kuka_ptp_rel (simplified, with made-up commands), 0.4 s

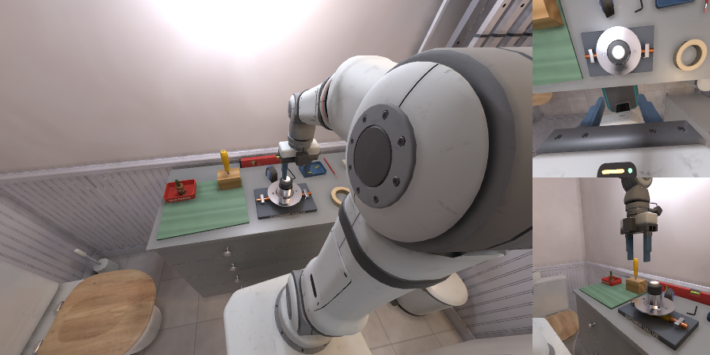R joints 14 -7 123 0 64 -7, 389 -83 250, 0 0 -100, -12 -99 0, 60. Torso joints 510. Base. Camera 2 127 664, 68 -20 -70, -28 -96 0

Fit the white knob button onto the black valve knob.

PTP_REL {A1 0.02, A2 -0.55, A3 0.42, A4 0.00, A5 0.12, A6 -0.02}
